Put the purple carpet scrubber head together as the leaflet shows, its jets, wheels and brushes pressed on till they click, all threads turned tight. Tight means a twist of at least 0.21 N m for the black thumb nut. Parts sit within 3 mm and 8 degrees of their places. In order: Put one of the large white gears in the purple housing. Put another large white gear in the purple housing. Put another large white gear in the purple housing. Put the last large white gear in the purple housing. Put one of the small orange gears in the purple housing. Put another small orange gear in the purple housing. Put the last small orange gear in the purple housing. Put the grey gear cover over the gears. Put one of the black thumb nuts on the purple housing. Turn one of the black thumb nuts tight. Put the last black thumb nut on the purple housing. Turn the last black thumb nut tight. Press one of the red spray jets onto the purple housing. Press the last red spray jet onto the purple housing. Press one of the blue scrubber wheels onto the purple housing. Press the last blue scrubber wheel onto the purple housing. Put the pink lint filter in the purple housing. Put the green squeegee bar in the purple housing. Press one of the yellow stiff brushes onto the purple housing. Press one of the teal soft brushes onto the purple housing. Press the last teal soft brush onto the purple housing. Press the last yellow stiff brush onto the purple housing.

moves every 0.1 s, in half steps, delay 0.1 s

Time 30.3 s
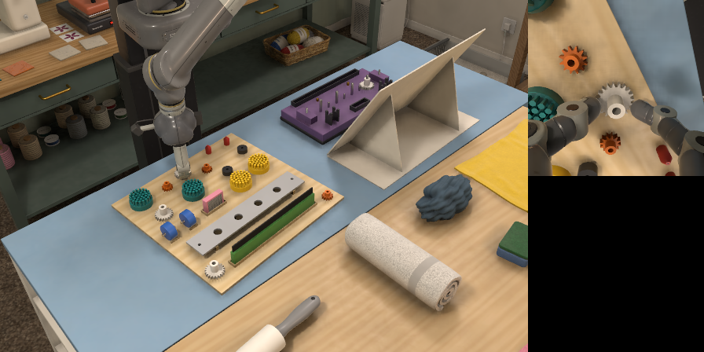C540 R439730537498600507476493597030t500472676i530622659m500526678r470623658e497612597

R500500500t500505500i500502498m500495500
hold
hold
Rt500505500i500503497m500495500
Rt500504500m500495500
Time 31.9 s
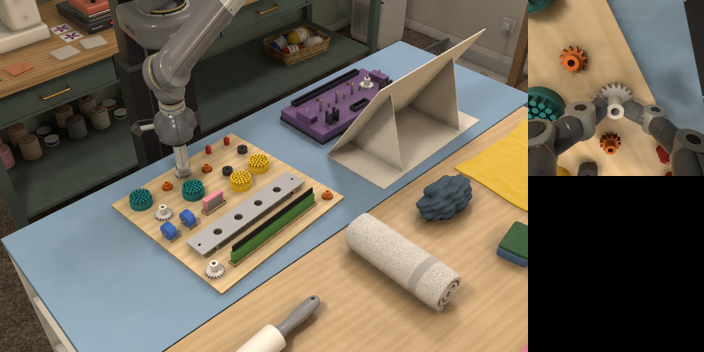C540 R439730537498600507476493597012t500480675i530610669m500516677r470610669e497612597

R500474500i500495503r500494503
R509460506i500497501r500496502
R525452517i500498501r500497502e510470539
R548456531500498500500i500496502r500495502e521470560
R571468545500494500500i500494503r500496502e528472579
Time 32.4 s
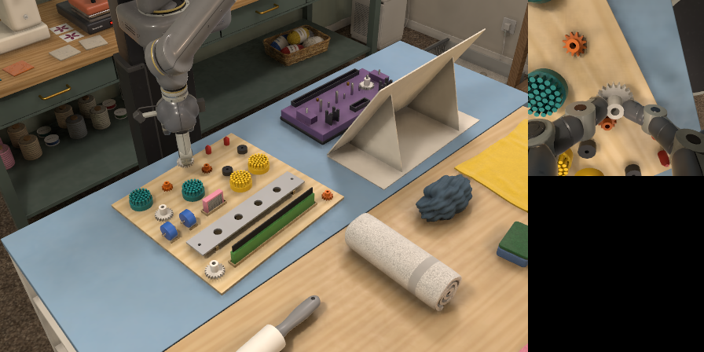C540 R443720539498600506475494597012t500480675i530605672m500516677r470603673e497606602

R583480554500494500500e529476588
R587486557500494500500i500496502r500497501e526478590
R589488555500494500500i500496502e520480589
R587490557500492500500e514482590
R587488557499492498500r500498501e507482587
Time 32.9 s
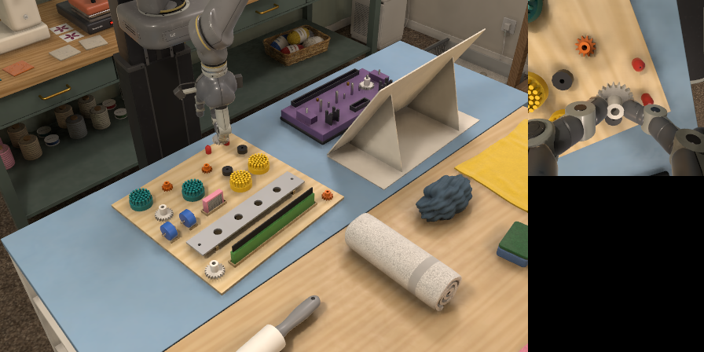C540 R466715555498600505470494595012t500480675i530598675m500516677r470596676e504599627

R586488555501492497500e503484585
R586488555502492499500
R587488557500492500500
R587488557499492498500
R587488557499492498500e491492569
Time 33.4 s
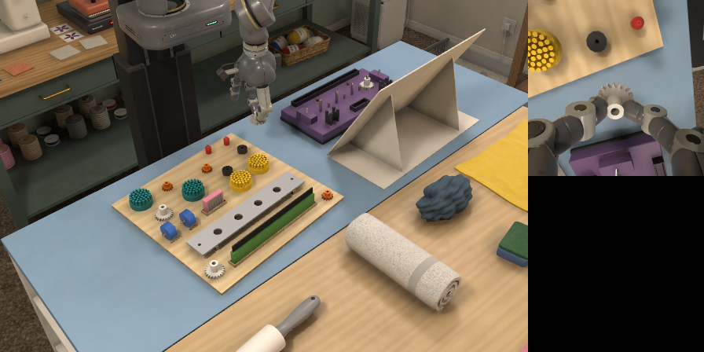C540 R490712571498600504463496593012t500480675i530596676m500516677r470595676e504595651

R589488555500492500500e490496567
R589490555500492500500e488496560
R587490557501492497500e486496553
R586488555501492497500e487498548
R586488555499492498500e488500545
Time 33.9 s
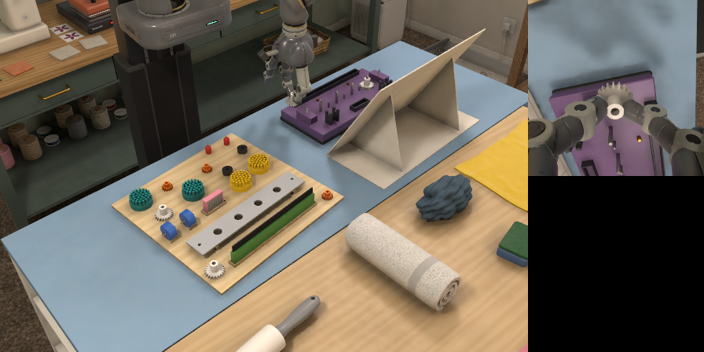C540 R514709587498600503456497590012t500480675i530596676m500516677r470595676e501594670

R586488555499492498500e488502541
R587488557500492500500
R587488557500492500500
R589488555499492498500
R586490555501494497500
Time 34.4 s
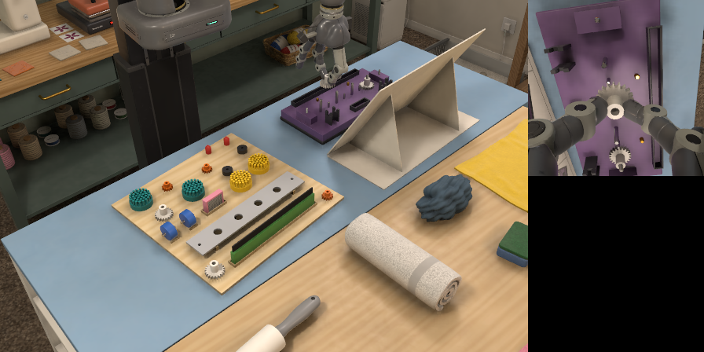C540 R538706603498600501449498586012t500480675i530596676m500516677r470595676e498595681

R579496552501496497500e503516517
R567504543499496498500
R544516529
R519528512502498499500
R502528499
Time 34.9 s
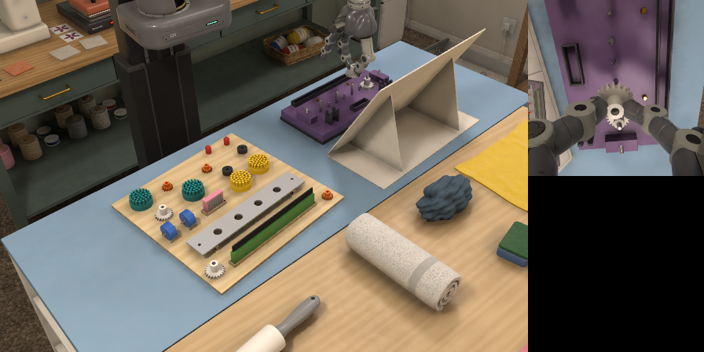C540 R556707614498600500446499584012t500480675i530596676m500516677r470595676e499599685

hold
hold
R500498500
hold
R500506500
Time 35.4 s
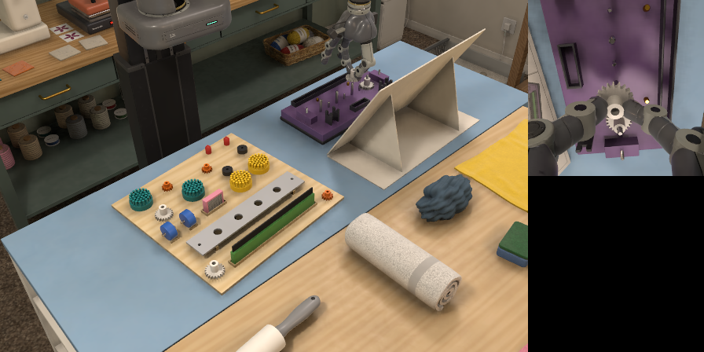C540 R556710614499600501446498584012t500480675i530596676m500516677r470595676e500601684

R499514503500498500500
R497518502
R498516501
R500516500
R500518500
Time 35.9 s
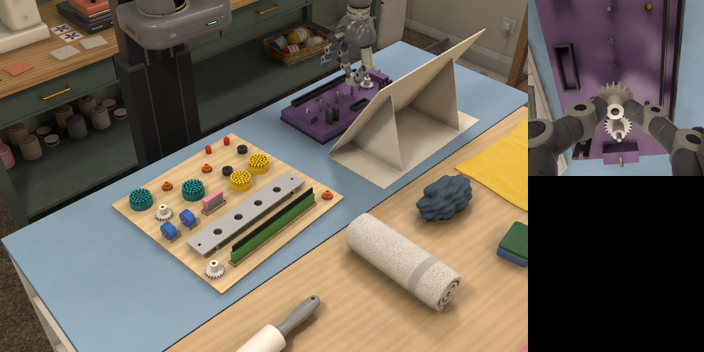C540 R556714615499600501445498584012t500480675i530596676m500516677r470595676e501602684

R500516500
hold
R499500498
hold
hold
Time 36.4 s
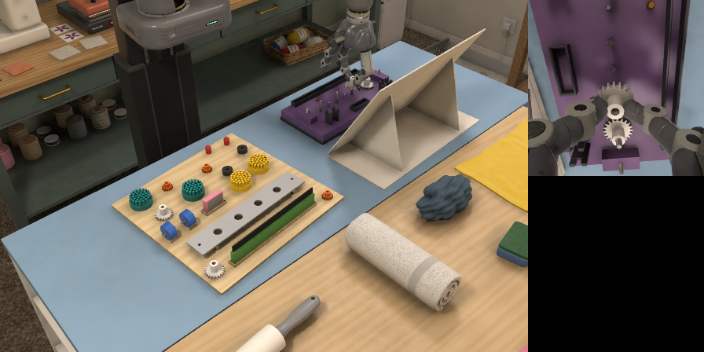C540 R555716615499600501445498584012t500480675i530596676m500516677r470595676e502604684

R500512500
R500522500
R499528498
R499526498
R500520500
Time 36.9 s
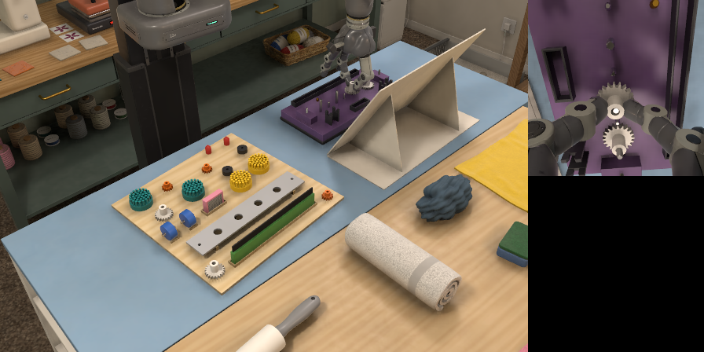C540 R555721615498600501445498584012t500480675i530596676m500516677r470595676e503606684

R502514499t500506498i500499500m500493498
Rt500502499m500498499
Rt500499500i500501500m500501500
Rt500497500i500501500m500502500
Rt500496500m500502500
Rt500495500m500503500
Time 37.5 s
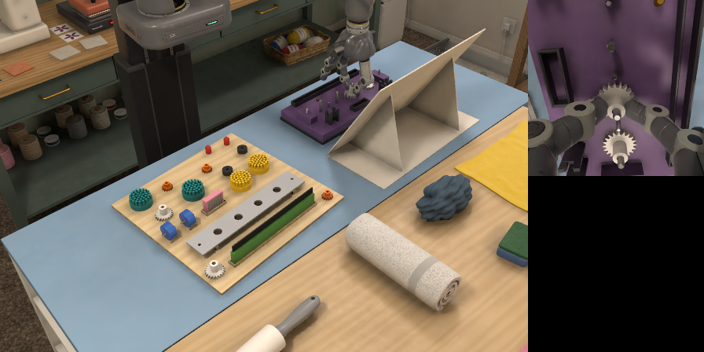C540 R556723614499600501445498584015t500480675i530597676m500518678r470595676e504608683

Ri500514492m500505500r500514492
R498500501i500520487r500519489
Rt500498500i500520487r500523485
Ri500515489r500517488
R500496500i500510492r500511492
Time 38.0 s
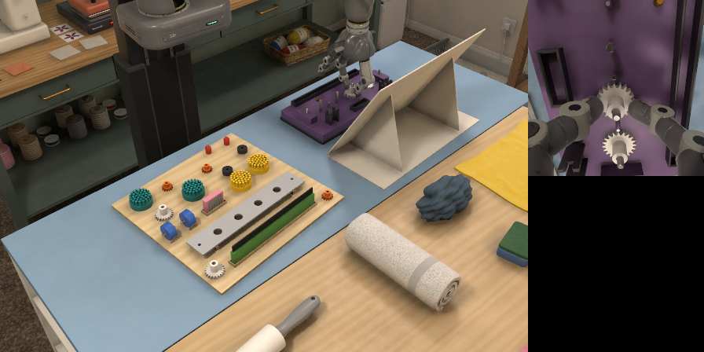C540 R556723615499600501445498584025t500475675i530614665m500523678r470612666e504608684

R500482500i500506495r500506495
R496464498t500498500m500502500e491486508
R486448490500498500500e486476504
R474444476500494500500i500501499r500503497
R451460455500490500500r500503497
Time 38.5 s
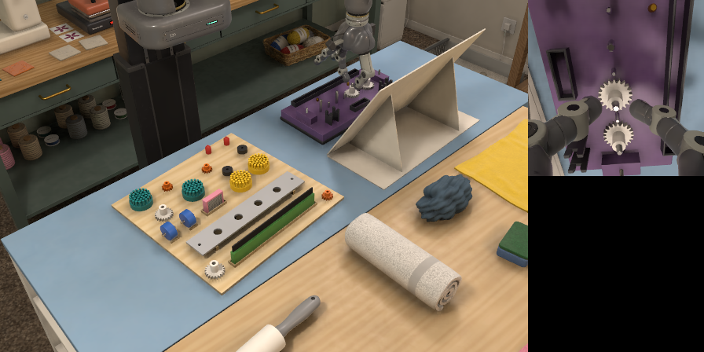C540 R554716614499600501445499583029t500473675i530624657m500525678r470620661e502604684

R431480435501486502500
R421494427501484502500
R419500423500482500500r500503497e508492464
R418502426500482500500r500503497
R420500428499480503500r500503497
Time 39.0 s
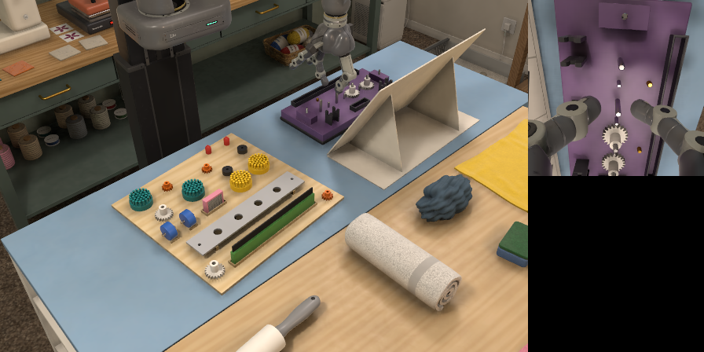C540 R536711596499600501433498575030t500472675i530625657m500525678r470619662e501598677

R420500428499480503500r500503497
R420500428501478502500
R418500426501478502500r500505496e512502443
R418500426498478501500e513508442
R420502428498476501500r500505496e510506437
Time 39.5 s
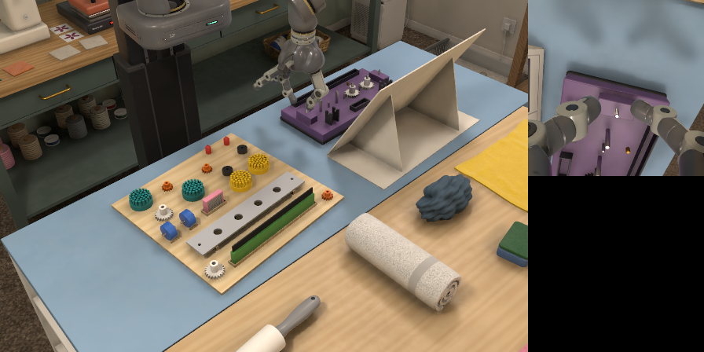C540 R514711576497600502420497559030t500472675i530625657m500525678r470616664e504596661

R421500427498476501500r500505496e506506430
R420500425501476502500r500504496e504508427
R420500428501476502500
R420502428498476501500r500504496
R420500428498476501500
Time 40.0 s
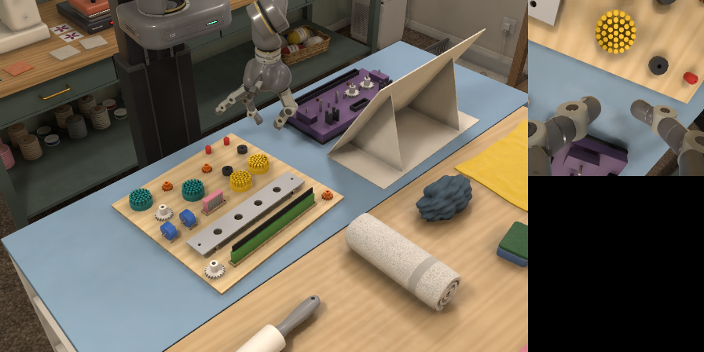C540 R494711557496600502409496541030t500472675i530625657m500525678r470621660e506598641

R420500428499476503500
R420500428499478503500e489518422
R421500427498478501500e485520422
R421500427498478501500e479518421
R418500426498478501500e474520420
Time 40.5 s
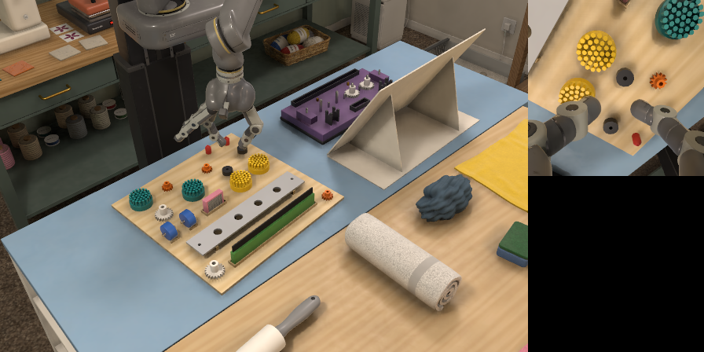C540 R470711534495600501401495516030t500472675i530625657m500525678r470621660e503601619

R420500428498480501500e467518421
R420502428498480501500
R420502428498480501500
R420502428498482501500
R422502428498486501500
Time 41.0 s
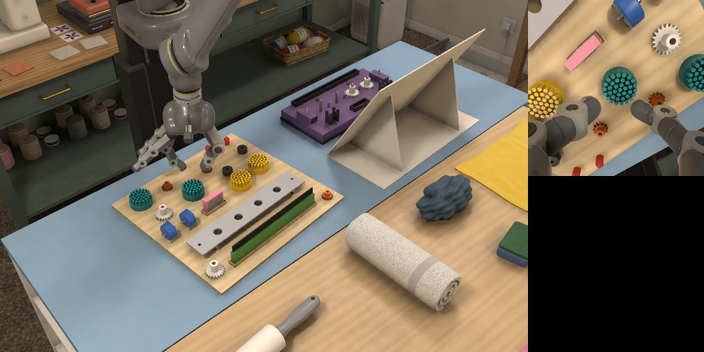C540 R448712513494600500400494495030t500472675i530625657m500525678r470621660e493606596

R430510437498488501500
R445518449498490501500
R470526471498494501500r500505496
R493532493e503526489
R503522501r500503497
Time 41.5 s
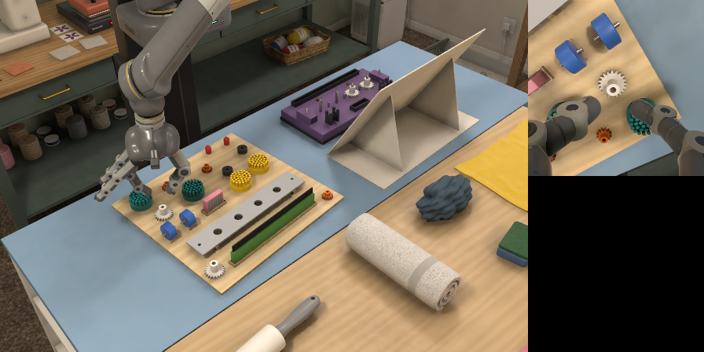C540 R431716498494600500401494484030t500472675i530625657m500526678r470622659e481613579

hold
hold
hold
R500518504
R499536506
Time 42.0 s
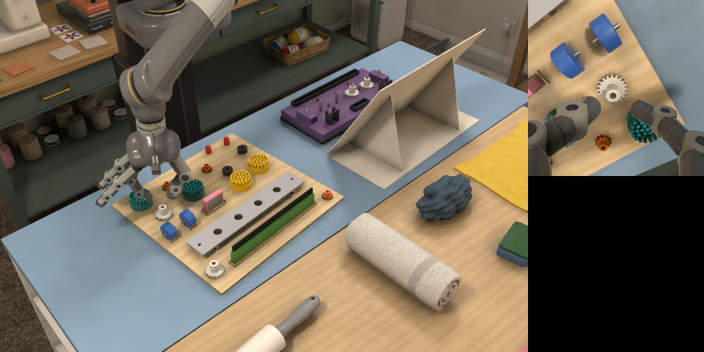C540 R432718498493600499401493484030t500472675i530625657m500526678r470625656e482615579

R498542504
R498536501
R500528500
R501522502
R500512500
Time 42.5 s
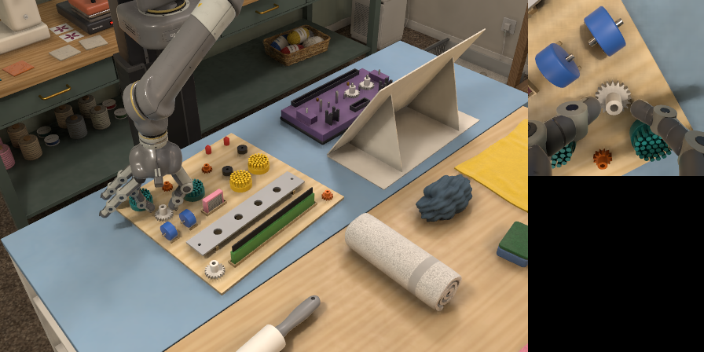C540 R431728499493600499401493484030t500472675i530625657m500526678r470625656e482620577

hold
hold
Rt500503500m500496500
Rt500504500m500495500
hold
Rt500504500m500495500
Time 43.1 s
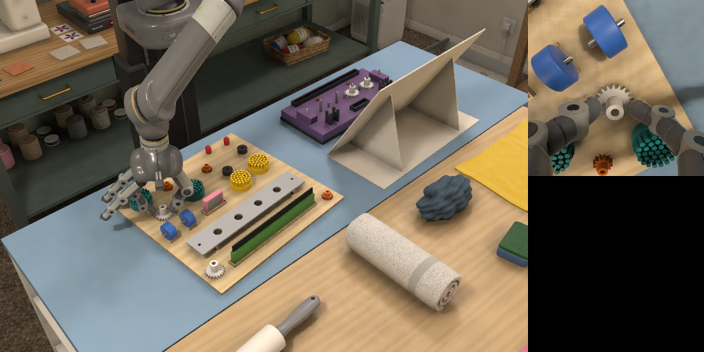C540 R431730499493600499401493485025t500474675i530625657m500523678r470625656e482621577

Rt500504500m500495500
Rm500495500
Rt500504500m500495500
Rt500504501m500495500
Rt500501500m500498499r500499501
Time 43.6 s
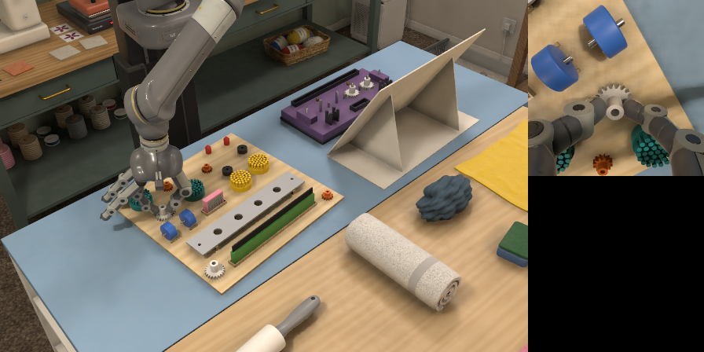C540 R431730499493600499401493485014t500479676i530625657m500516679r470625656e482621577

Rt500503499i500497503m500494497r500496503
Rt500506497i500493506m500489495r500493506
Ri500493506m500488495r500493506
Rt500508497i500492506r500492506
Ri500492506m500489496r500492506
Ri500492506r500492506
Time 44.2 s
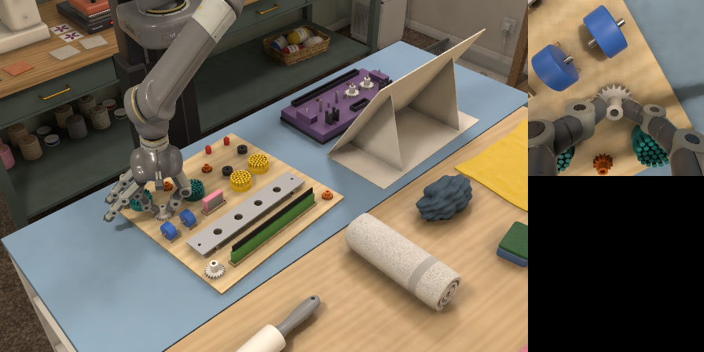C540 R431730499494600499401493485012t500480676i530618663m500515677r470617663e482621577

Ri500492505r500492505
Ri500492505r500492505
R500498500i500492505r500492505
R500482500i500492505r500492505
R502464503i500493504r500492504
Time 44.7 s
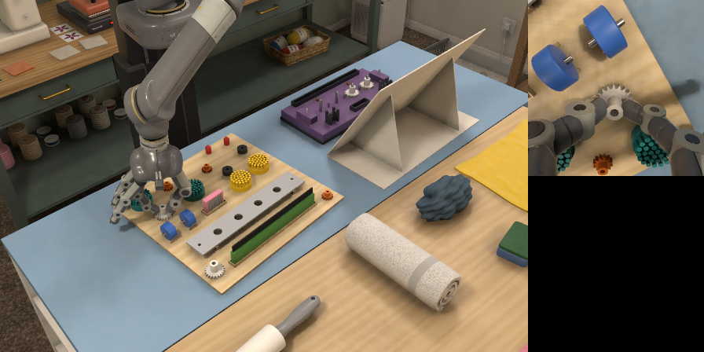C540 R431730499494600499401493485012t500480675i530605671m500515677r470605671e482621577

R513450513500504500500
R528446525500508500500
R549454545500512500500i500498501r500497501
R568472564500516500500e550470568
R578484572502518499500e554478575
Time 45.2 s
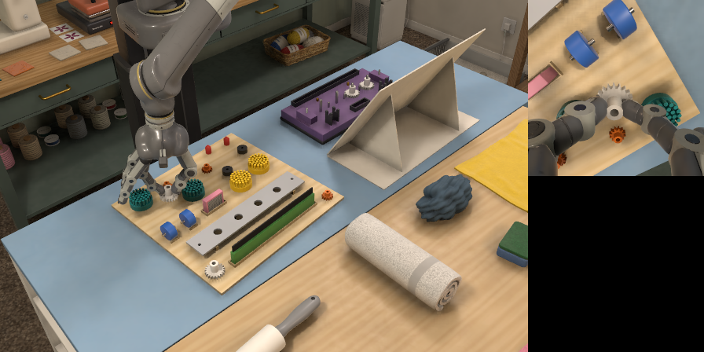C540 R437717504494600498401494490012t500480675i530599675m500515677r470596675e487611585

R578488572502518499500
R577492570502520499500
R577492570502522499500
R579490573502522499500
R578490572502522499500
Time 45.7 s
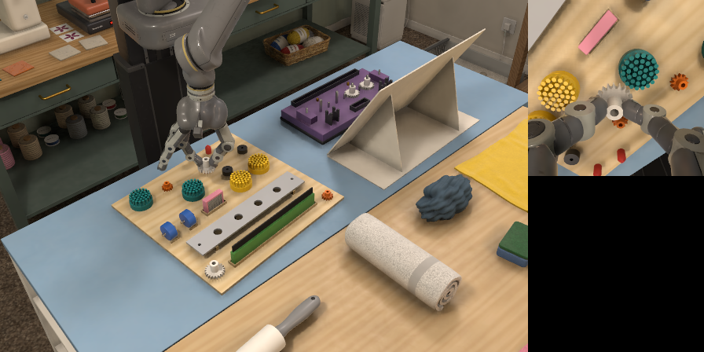C540 R459714524495600499401495510012t500480675i530598675m500515677r470595676e499604607

R578492572502524499500e524484580
R578492572502524499500e519486580
R577492570501524497500e514484579
R577490570501524497500e508484577
R578490572502524499500e504484578
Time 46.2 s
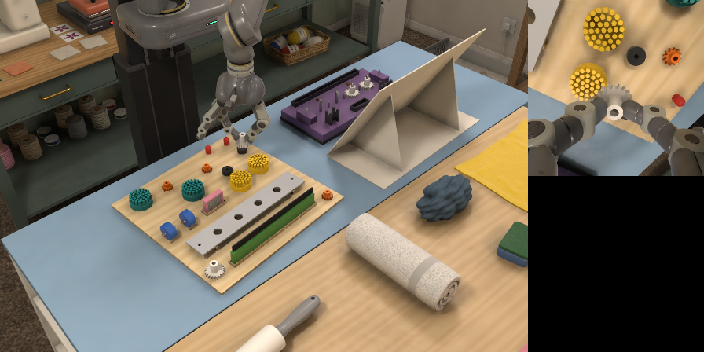C540 R478712543495600500405495530012t500480675i530598675m500515677r470595676e505599631

R578492572502524499500e501486577
R577492570501524497500e497488575
R577490570501524497500e493488572
R575490571502524499500e491490569
R578490572502522499500e489492566
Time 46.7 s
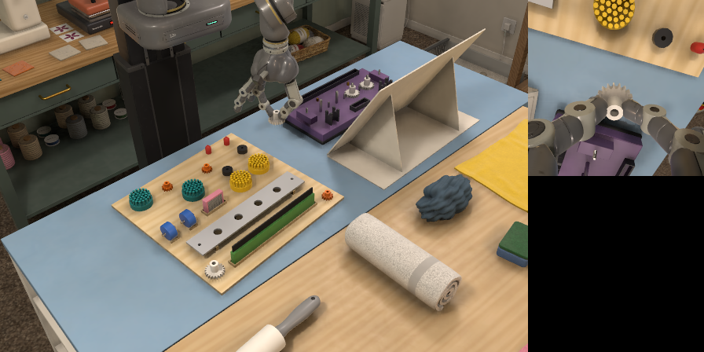C540 R502709565497600500416498554012t500480675i530598675m500515677r470595676e505595653

R579492571501522497500e488494564
R578490572499522498500
R575490571500520500500
R577492570502520499500
R577494570501518497500
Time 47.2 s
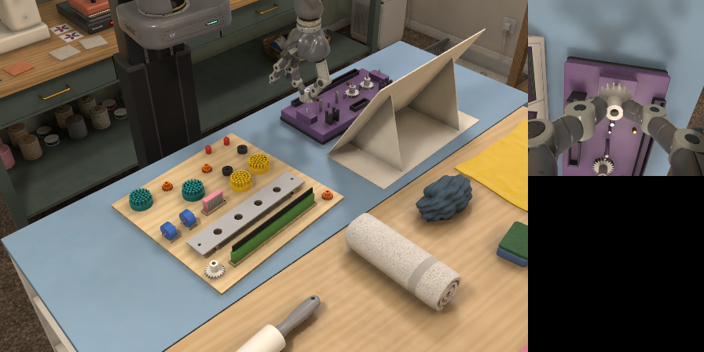C540 R523706586498600500429499571012t500480675i530598675m500515677r470595676e501594671

R574494569501516497500e490508544
R565502563500514500500i500499500m500490497
R554512549500510500500
R530524526
R509530506502502499500i500498501
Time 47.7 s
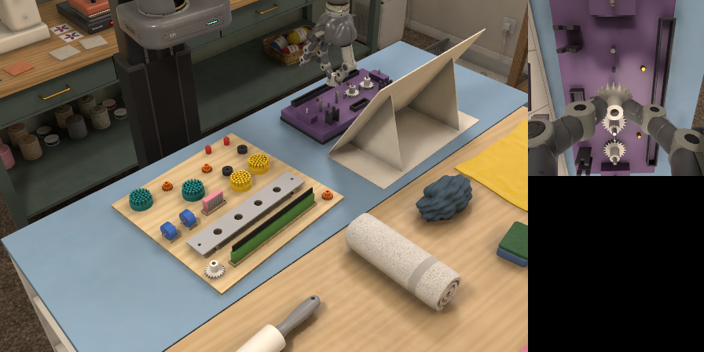C540 R541706604499600500441499580012t500480675i530597676m500515678r470595676e498597682

R499520498
R499506498
hold
hold
R501506497503500501500
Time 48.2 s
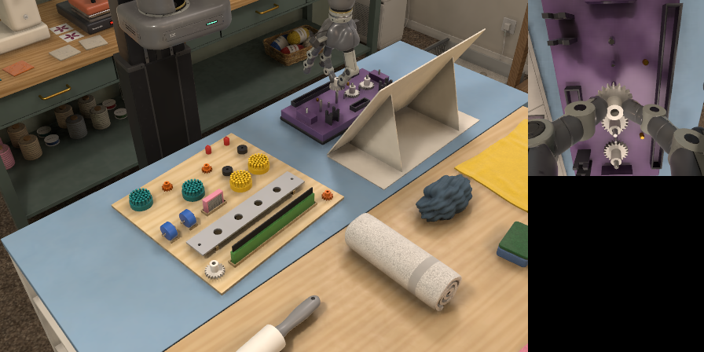C540 R543710605499600501441499581012t500480675i530595677m500515678r470595676e500599682

R501514497504500502500
R501516497
R500516500
R500516500
R499516498
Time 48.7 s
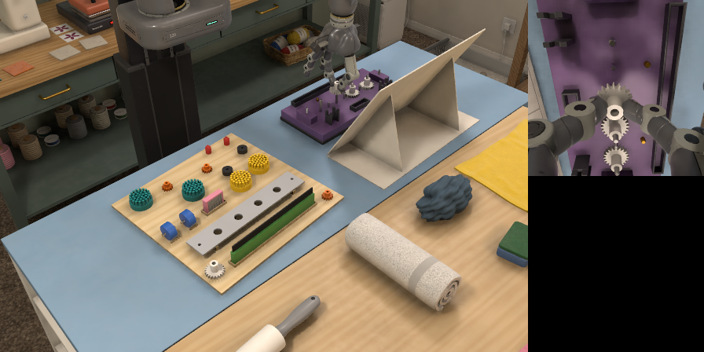C540 R543714604498600502441497581012t500480675i530595677m500515678r470595676e502600680

R500510500
hold
hold
R499500498
hold
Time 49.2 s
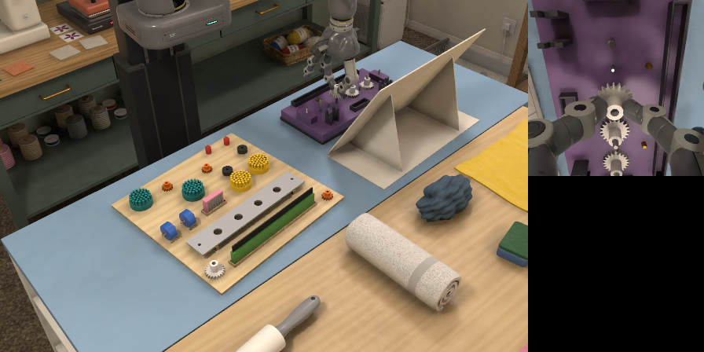C540 R543716604498600502441497581012t500480675i530595677m500515678r470595676e502602680

hold
R500512500
R500522500
R500526500
R500526500
R500520500
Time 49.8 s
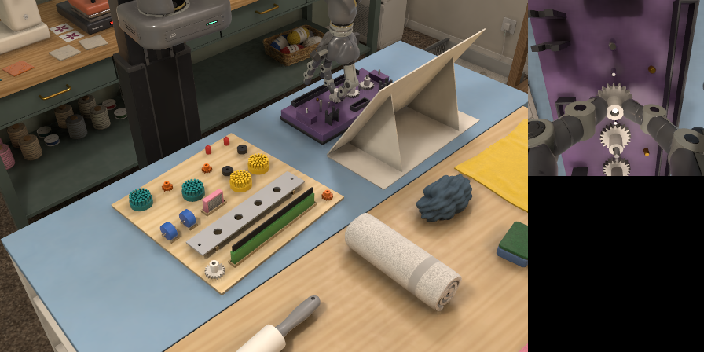C540 R543720604498600502441497581012t500480675i530595677m500515678r470595676e504604679

R500512500t500506498m500492497
R500506500t500502499m500497499
Rt500499500m500501500
Rt500498500m500502500
Rt500497500m500503500
Rt500495500m500504500
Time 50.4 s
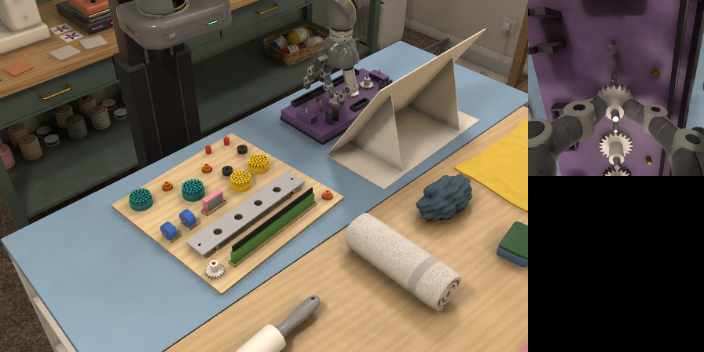C540 R543723604498600502441497581015t500479676i530595677m500517678r470595676e505605679

Rt500494500i500515492m500507500r500514493
Rt500497500i500517491r500520489
Ri500517490r500522486
Ri500514490r500515489
R500496500i500510492r500511492
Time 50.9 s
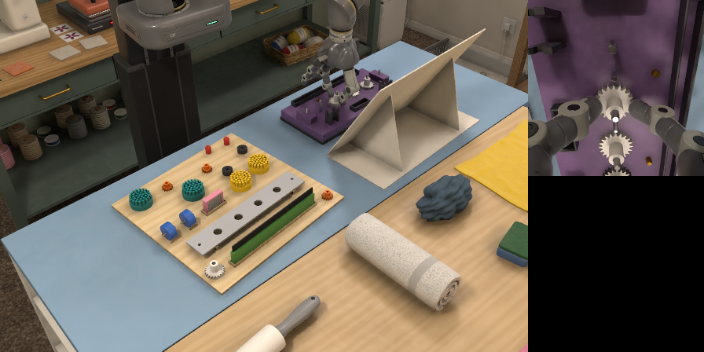C540 R543724604498600502441497581027t500474676i530611668m500524678r470613666e505606679

R500482500i500510492r500507495
R497464499t500499500i500507494m500501500e490484504
R493444488r500501499e487476501
R485436476499496503500
R471452445499494503500r500502498
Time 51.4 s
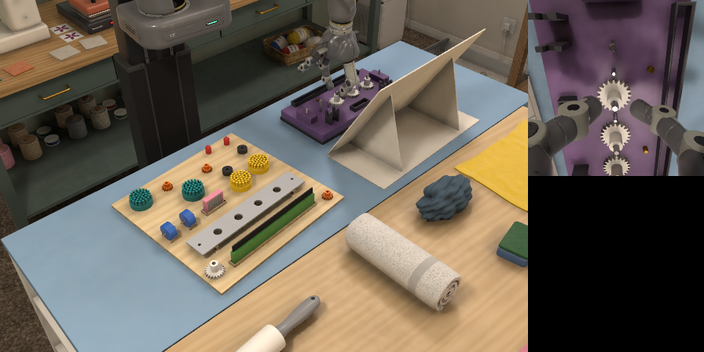C540 R542716603498600502441497581029t500473676i530624658m500525678r470623658e503602680

R455476417499494503500i500502498
R447492403500492504500r500504496
R449498402498490504500
R450502404498490504500i500503497e522518441
R448502405496490505500
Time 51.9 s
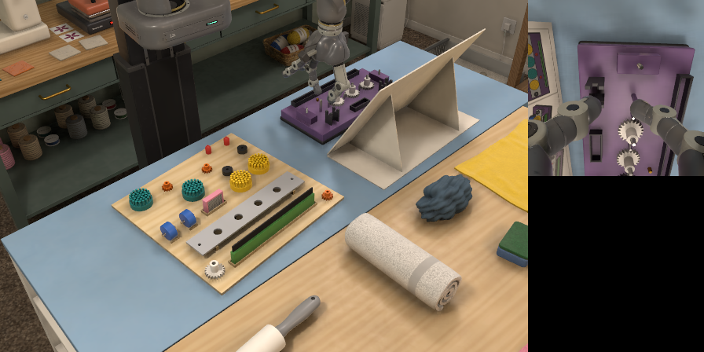C540 R531709582495600501436496576029t500473676i530622659m500525678r470622659e505599666

R447502403495490503500r500504496
R448502405497488502500
R448502405498488504500
R448502405496488505500
R448502405495488503500e505526433
